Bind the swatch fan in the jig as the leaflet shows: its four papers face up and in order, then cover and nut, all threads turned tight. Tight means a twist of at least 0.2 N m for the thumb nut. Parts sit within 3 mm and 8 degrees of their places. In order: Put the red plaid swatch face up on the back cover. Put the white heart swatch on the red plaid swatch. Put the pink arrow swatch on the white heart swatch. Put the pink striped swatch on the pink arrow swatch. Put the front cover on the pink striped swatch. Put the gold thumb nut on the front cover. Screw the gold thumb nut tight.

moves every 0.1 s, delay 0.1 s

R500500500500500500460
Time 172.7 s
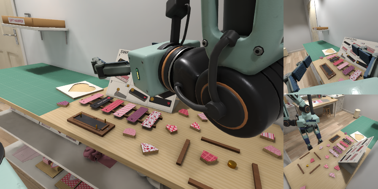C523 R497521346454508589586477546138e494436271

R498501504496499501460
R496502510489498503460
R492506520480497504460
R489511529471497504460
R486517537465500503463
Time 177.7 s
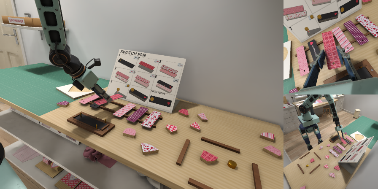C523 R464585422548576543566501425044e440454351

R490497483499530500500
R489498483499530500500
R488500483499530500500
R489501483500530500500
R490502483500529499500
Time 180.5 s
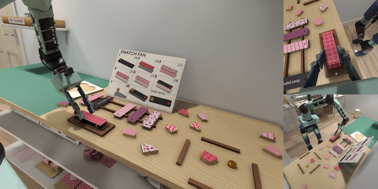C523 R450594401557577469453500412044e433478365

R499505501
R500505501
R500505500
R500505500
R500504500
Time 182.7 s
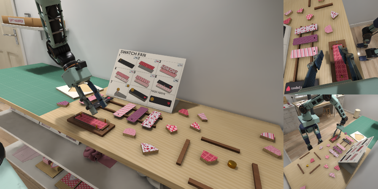C523 R467585401561577481471500404058e442463358

R534494501500474500500
R533496501500473500500
R532497502500473500504
R530498502500473500500
R530499501500473500500
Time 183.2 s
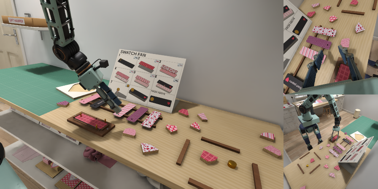C523 R484582402563577510516500401058e446453350

R529500501500473501500
R528501500500474501500e527490489
R528502500500475500500e548494487
R527503502500475500500e564498482
R529503503500474501500e572502475
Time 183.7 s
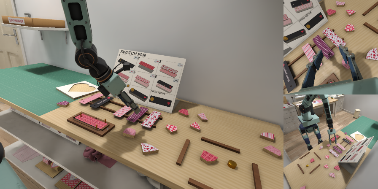C523 R502583401548578540565499424062e466447341

R529503504501474501500e569505471
R529505504501478501500e563510470
R525507504501483500500e554514473
R520508505501490500500e540516481
R514509504e527515490
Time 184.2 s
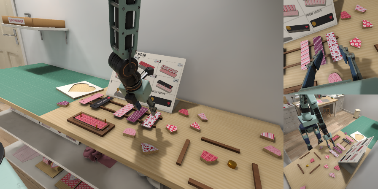C523 R515586402530579554588499453062e492450329

R507505503501499500500e514509496
R502501501e505503498
hold
hold
R502511504
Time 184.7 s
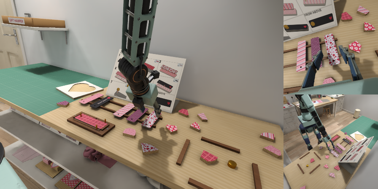C523 R519589403528578556590500456062e499454326

R504522507
R504525507
R502519504500500500473
R500511501
hold
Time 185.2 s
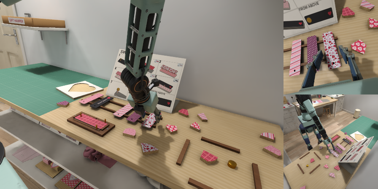C523 R520598406527578556590500456059e504463331

hold
hold
hold
hold
hold
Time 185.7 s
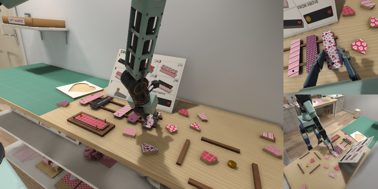C523 R520599406527578556590500456044e504463331

R498491500
R493482500500501500500
R481476499500504500500
R469476498500508500500
R463481498500515499500e449477520
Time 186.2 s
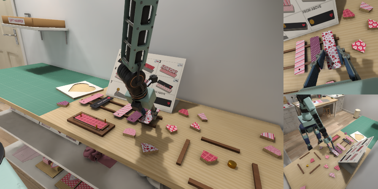C523 R514591405530578555588500452044e495454332

R462486498500521499500e441483526
R463490498499525500500
R465493497499527500500
R466496497499527499500
R466497498500527499500
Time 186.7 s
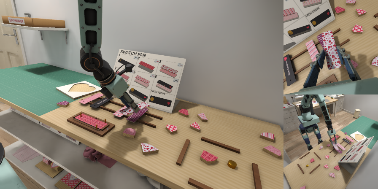C523 R496584404547578541565501424044e471449342

R467499497500527500500
R467500497499527500500
R467501497499527500500
R467501497500527500500
R467502497500527500500
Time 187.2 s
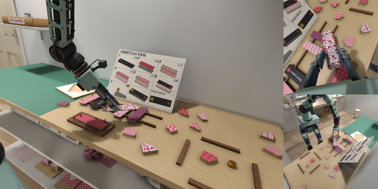C523 R476584403562578509513500401044e455458354

R467503497500526500500
R466505497500526500500
R467506497500525500500
R469507497500522500500
R473509498500517500500
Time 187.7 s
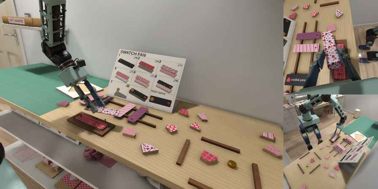C523 R458586401559578478465500406044e447471362

R480511499500510501500
R487511499500504501500
R494507499
hold
R500500500
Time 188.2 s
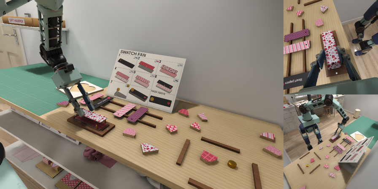C523 R449590401555578470453500412044e444477365

hold
hold
R500501501
R500502501
R500504500
R500505500
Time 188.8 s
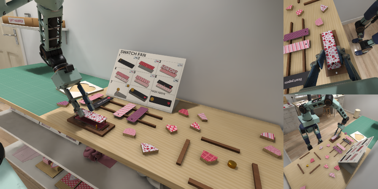C523 R449591401555578470453500412044e444478365

R500505500
R500505500
R501505500
R501505501
R500505501
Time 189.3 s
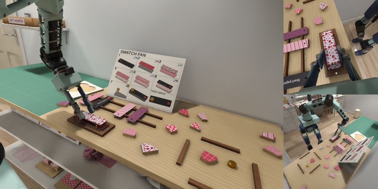C523 R450594401555578470453500412044e443480366

R500505500
R500505500
R500504500
hold
R500501500
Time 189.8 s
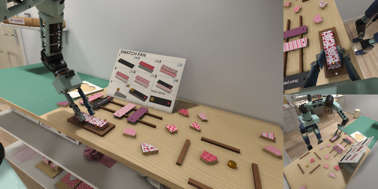C523 R450596401555578470453500412044e443481367

hold
hold
R500500499500500500514
hold
R500500500
hold
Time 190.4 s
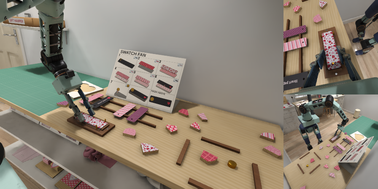C523 R450596401555578471453500412055e443481367

R500498500
R499491502
R498482506
R495476516500497500500
R491475525500492499500
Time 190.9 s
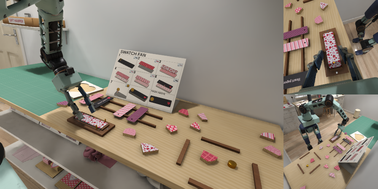C523 R449591403555578471454500411058e443478366

R489481529500483499500
R490488528500476499500
R492492527500473499500e494492496
R492494525500471499504
R493497524500470499500
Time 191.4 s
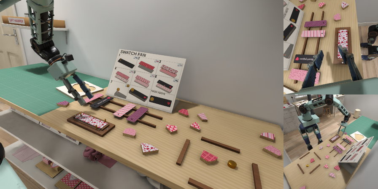C523 R444583418563577494491500400058e438475364

R492498523501471499500
R492499523501472499500
R492500523501471499500
R492501523501471499500
R493502522501471500500
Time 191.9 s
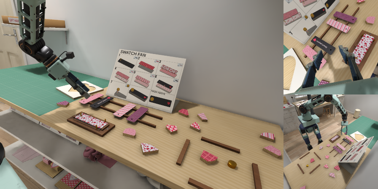C523 R440582431559576529545500411062e438468360

R493504523501471500500
R493504523501473500500
R492506521501476500500
R494508519501481500500
R496511516500488500500
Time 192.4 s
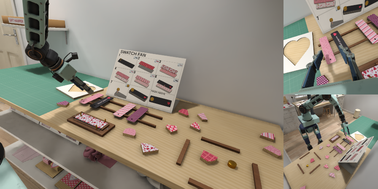C523 R436584442540575553580500440062e442465359

R498512513
R500508507
hold
hold
hold
